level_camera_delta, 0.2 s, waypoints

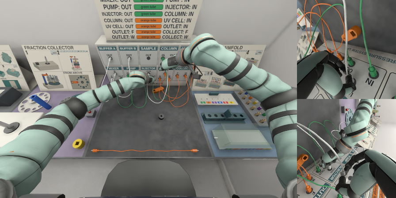R 90 293 428, 8 70 71, -99 11 0, 4, tips 16 25 91, 18 46 92, 5 38 52. L -1 429 536, -15 31 94, -90 -43 0, 0, tips 15 -29 89, 16 -47 90, 6 -36 61. Base. Head 0 46. Camera 1392, 0 78 62, 100 0 0

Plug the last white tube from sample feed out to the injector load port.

R500500500500500500496t500507496i499492495m500500500 L501499502t500494499i500503499m500500498 B500500500
